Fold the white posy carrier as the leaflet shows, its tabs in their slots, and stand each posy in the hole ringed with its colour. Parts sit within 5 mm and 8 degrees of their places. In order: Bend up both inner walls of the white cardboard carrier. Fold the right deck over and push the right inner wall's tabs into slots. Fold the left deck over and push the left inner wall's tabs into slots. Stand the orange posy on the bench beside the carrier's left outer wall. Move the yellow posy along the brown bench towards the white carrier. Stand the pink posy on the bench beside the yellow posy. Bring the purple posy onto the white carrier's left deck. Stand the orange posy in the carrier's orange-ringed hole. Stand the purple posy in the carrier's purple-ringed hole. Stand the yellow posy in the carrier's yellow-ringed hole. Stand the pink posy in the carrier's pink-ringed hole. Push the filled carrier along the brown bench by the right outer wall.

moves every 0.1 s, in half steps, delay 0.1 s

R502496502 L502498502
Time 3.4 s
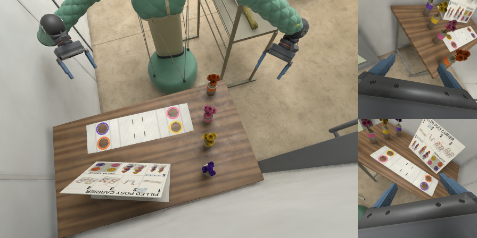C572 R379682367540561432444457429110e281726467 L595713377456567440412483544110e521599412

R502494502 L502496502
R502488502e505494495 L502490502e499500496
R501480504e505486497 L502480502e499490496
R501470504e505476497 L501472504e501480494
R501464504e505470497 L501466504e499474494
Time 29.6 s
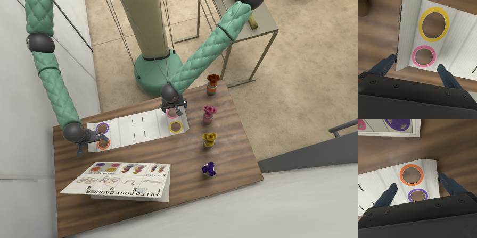C572 R368753301498600499402498479110e313682415 L478753348502600501402502478110e558636423

R472508496501500494482 L525506507497502506482e509504509
R453512492 L545512512
R445514491500500498460 L555514513499502504460
R450522495500500498468 L549524515500500502476
R464528497500500498484 L535532513498500500491
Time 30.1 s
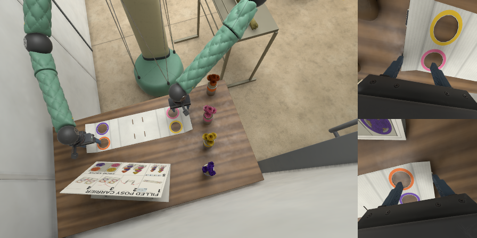C572 R360756299499600500402499479078e310682416 L485756349500600501402500479071e563636427

R480526499500500500500 L515528508
R496516499 L502516500500500500500
R508504503 L490502499
R515492506 L484492500
R517480506 L480480499
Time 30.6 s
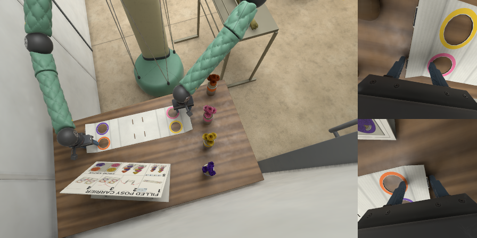C572 R356762298500600500402500479062e311682416 L489762350500600500402500479062e564639429

R519474507 L478474499
R523476507e528502488 L476476497
R523482507e530504488 L476480497e477498479
R515490506 L482488498
R508496503
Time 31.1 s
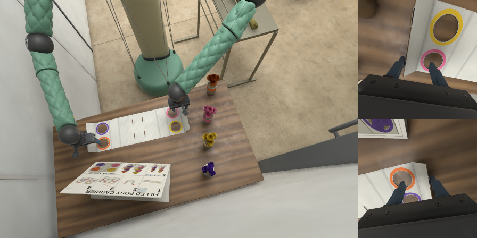C572 R361756300499600500402499479063e311683416 L484756349500600500402500479062e562637426

hold
R504498503500500498460 L496498501500500502460
R504498503500500498460 L496498501500500502460
R504498503498500500460 L498498502500500500460
R504498503498500500460 L498498502500500500460
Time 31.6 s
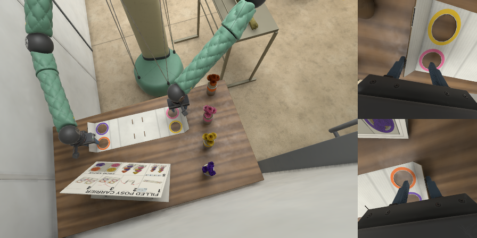C572 R361756299500600500402500479033e311682416 L483756349500600500402500479050e562637426

R501498504500500498477 L496498503500502500461
hold
hold
R502498502500500500500 L500498502
hold
hold
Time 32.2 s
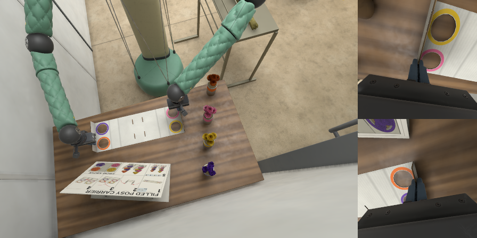C572 R362757300500600500402500479002e311683416 L483756349500600500402500479002e562637426

hold
hold
R504498503498500514500 L496498501502500488500
R508498503495500526500 L492500501505500474500
R508498503494500531500 L488500500506502469500
R507498505494502529500 L488500498506502469500
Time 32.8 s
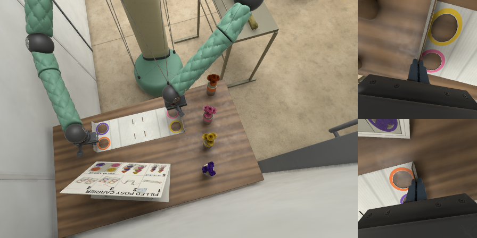C572 R363756300487599497403486479002e313682415 L482757349513599503403513479002e557636422

R507500505494502529500e540482471 L490500501506502469500
R509500505494500529500e539472465 L490500501506502471500
R507498505494500529500e541468461 L490500501506502473500
R507496505494502527500e541468461 L490496501506502473500
R507476505496502516500e525464463 L492478501502502484500
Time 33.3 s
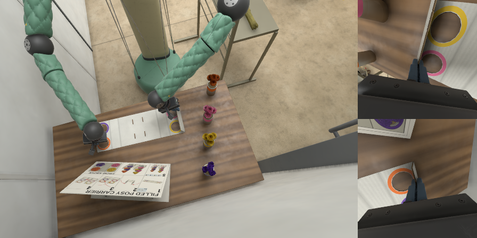C572 R365757300458590491412457481002e317677409 L480757348542590509412543481002e541636411

R508450503e508460467 L490452499501502494500
R517426506e506464473 L482428498
R531416510e506458471 L470416498
R549414513e517452464 L455412492
R561420514500500498500 L441420488
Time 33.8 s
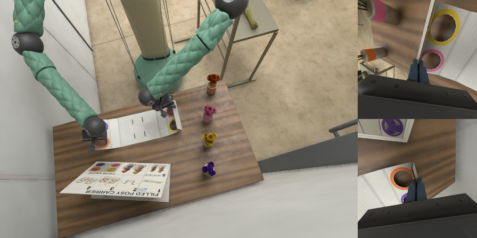C572 R369742301453588490414452481002e314666403 L476742347547588510414548481002e538629407

R563436514e536474472 L437436488
R553458513501500496500e532470472 L447458489499502506500
R520482505504500484500e508480487 L480482497496502516500
R480504497506500473500 L521504507494502527500
R456520494507502465500 L545520514493502535500e577516546
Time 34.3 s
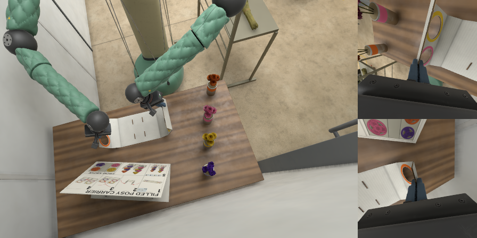C572 R380730303457590490412456480002e314657397 L465730345543590510412544481002e535623404

R454526494507502465510 L550526515493500535510
R454532494507502465500 L547532512493500535500
R461532493507502465538 L541534509493500535538
R469528494506502467500 L531528508493500535500
R478518497506500469513 L521514507492500531500
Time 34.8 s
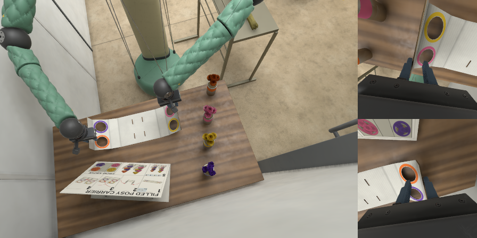C572 R368739301492600499403492479040e301661405 L477739348508600502403508479038e558628420

R488514500503500478500 L510482503496500518500
R499512504502500488513 L494454501499500508492
R509516505501500490500 L459452493497500510500e484492482
R510522503502500488512 L427468486496500518470e469508474
R510524503502500488500 L407494484495500524500e457532472
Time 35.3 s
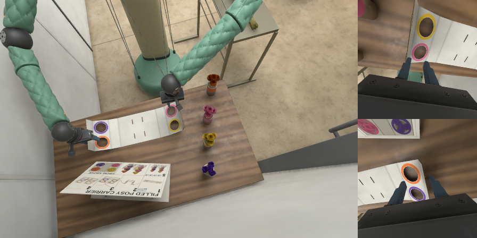C572 R367744301509600502403509479069e299665409 L474733347492600498403491479022e566628427

R509522505502500486506 L402516481495500526488
R511522506504500486500 L400526481494500527500
R511520506504500486506 L403526483494500527500
R511516506502500486500 L409532484494500527500e446560483
R509516505502500488500 L413544486492500527500e443566486
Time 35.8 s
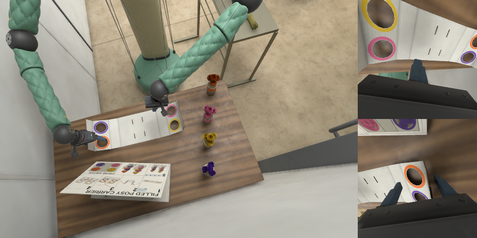C572 R369751301520598505404521479083e302670410 L450738341470595494407470480000e557639422

R507514505501500492500 L437562490492500527500e451578502
R508512503501500496500 L462578495493500525500e460586515
R506510503 L484574498496498518500e466572516
R506508503 L498560502497498510500e469552508
R504506503 L502540502497500504500
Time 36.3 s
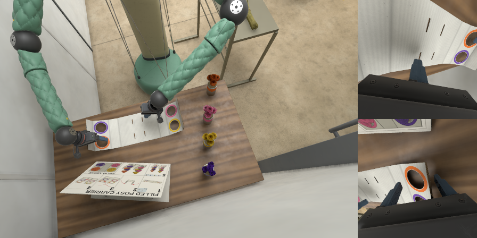C572 R371756302527596506406528480083e304673411 L434757338449585489417448482000e547656424

L501528504
R501500504 L499518504
R500498502 L500514502
L500510502
hold
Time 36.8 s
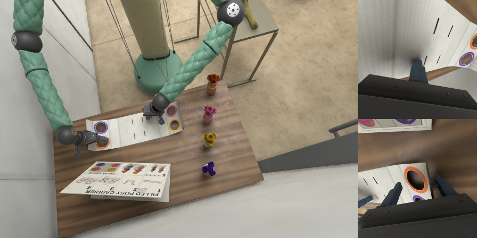C572 R372757302527596506406527480083e305673411 L434763338448585489417447482000e545661425

hold
hold
hold
R502496502
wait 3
R514484504
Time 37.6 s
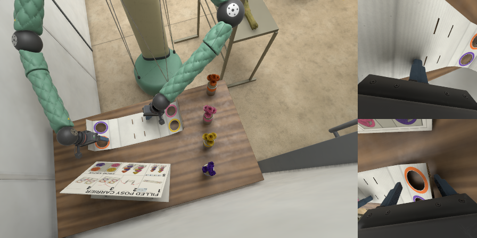C572 R372757302527596506406527480083e305673411 L434763338448585489417447482000e545661425

R529470508
R539450509500500498500
R543436512501500496500
R555434513501500492500
R563440514501500490500
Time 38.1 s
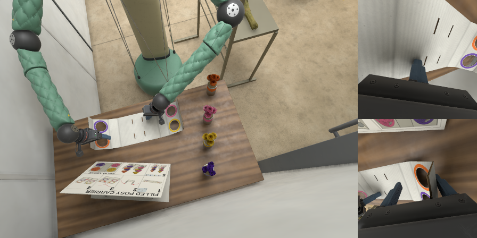C572 R379748303528596506406529480084e304671410 L434763338448585489417447482000e545661425

R566446517504500488500
R570452517504500484500
R572460518505500478500
R574466518505500476500
R574474518505500474500
